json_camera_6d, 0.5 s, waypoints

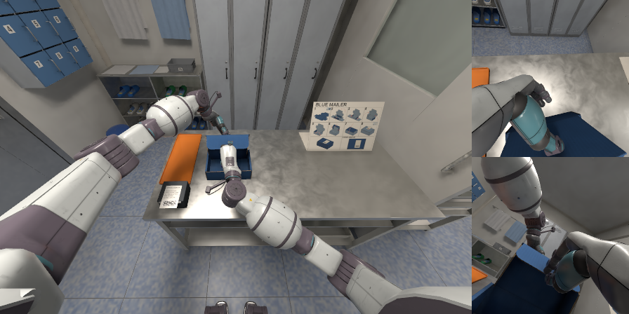R -42 -33 763, -4 -27 96, -2 -96 -27, 0, tips 20 49 152, 31 65 155, 6 62 154. L -45 -116 886, 56 82 10, 3 11 -99, 87, tips 21 -3 153, 30 -111 155, 6 -110 154. Base. Head 0 48. Camera 1534, 0 -67 -74
{"right": {"position": [-0.042, -0.033, 0.763], "rotation": [-0.999, 0.029, -0.035, -0.019, -0.963, -0.268], "gripper": 0.000, "thumb": [0.020, 0.049, 0.152], "index": [0.031, 0.065, 0.155], "middle": [0.006, 0.062, 0.154]}, "left": {"position": [-0.045, -0.116, 0.886], "rotation": [0.831, -0.556, -0.035, 0.029, 0.105, -0.994], "gripper": 0.087, "thumb": [0.021, -0.003, 0.153], "index": [0.030, -0.111, 0.155], "middle": [0.006, -0.110, 0.154]}, "base": [0.000, 0.000, 0.000], "head": [-0.001, 0.835]}

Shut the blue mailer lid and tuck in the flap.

{"right": {"position": [-0.042, -0.006, 0.768], "rotation": [-1.000, 0.017, -0.024, -0.010, -0.963, -0.268], "gripper": 0.000, "thumb": [0.020, 0.051, 0.152], "index": [0.031, 0.063, 0.155], "middle": [0.006, 0.063, 0.155]}, "left": {"position": [-0.044, -0.100, 0.873], "rotation": [0.837, -0.545, -0.045, 0.016, 0.106, -0.994], "gripper": 0.090, "thumb": [0.019, -0.001, 0.153], "index": [0.030, -0.111, 0.154], "middle": [0.006, -0.111, 0.154]}, "base": [0.000, 0.000, 0.000], "head": [0.001, 0.835]}
